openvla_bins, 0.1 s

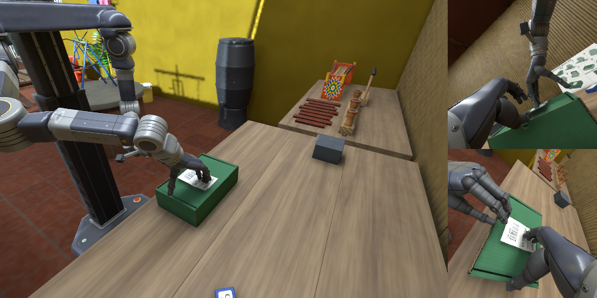R -117 111 675, -8 89 46, 69 -28 67, 96, tips 15 -12 123, 21 106 124, 4 108 125, -12 107 121, -28 104 102. L -161 52 746, 75 64 -16, -43 66 61, 24, tips 15 -27 124, 24 -66 125, 6 -66 125, -10 -40 66, -22 -39 60. Base. Camera 1334, 1 -85 -53

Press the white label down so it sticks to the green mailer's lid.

128 128 128 128 128 128 255 128 128 128 128 128 128 128 128 128 128 128 128 128 128 128 128 128 128 128 128 128 64 128 128 128 128 128 128 128 128 128 128 128 128 128 128 128 128 128 128
